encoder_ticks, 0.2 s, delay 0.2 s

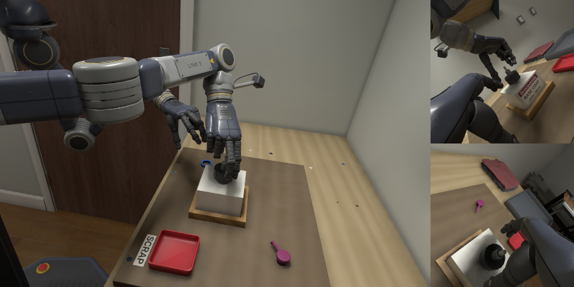R joints -12 96 -97 37 69 -113 124, 594 -38 156, 0 0 -100, 14 -99 0, 91, tips 15 -6 124, 23 100 125, 6 100 125, -10 40 66, -21 39 60. L joints 34 18 -28 109 61 -71 -42, 504 97 125, 38 -43 -82, -54 62 -57, 96, tips 15 12 123, 24 -104 125, 6 -106 125, -10 -40 66, -21 -39 60. Torso joints 515. Base. Camera 500 -583 514, 10 86 -49, 99 -7 8
1910,3135,944,2466,2834,761,3462,91,15,-6,124,23,100,125,6,100,125,-10,40,66,-21,39,60,2440,2256,1730,3286,2746,1236,1565,96,15,12,123,24,-104,125,6,-106,125,-10,-40,66,-21,-39,60,515,0,0,2048

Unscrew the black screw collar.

1917,3127,945,2478,2831,764,3471,82,15,0,124,23,94,125,6,93,125,-10,40,65,-21,39,60,2439,2256,1730,3285,2746,1236,1565,96,15,12,123,24,-106,124,6,-106,125,-10,-40,66,-22,-39,59,515,0,0,2048
